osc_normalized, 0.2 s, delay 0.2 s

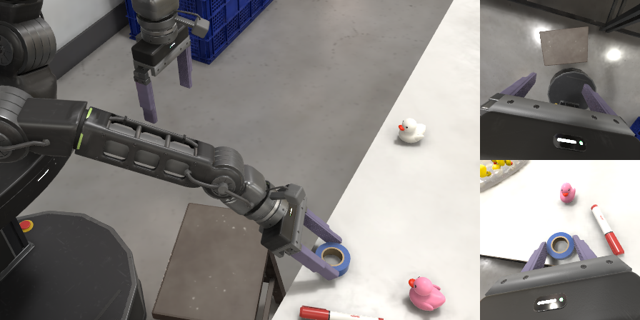R 791 145 795, 68 23 -69, 31 -95 -1, 61. L 394 242 931, 0 0 -100, 0 -100 0, 110. Camera 941 -417 1623, -35 60 -72, 87 49 -2

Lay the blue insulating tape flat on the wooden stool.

[0.001, 0.001, 0.022, -0.001, 0.000, 0.007, 0.08, 0.000, 0.000, 0.000, 0.000, 0.000, 0.000, -1.00]
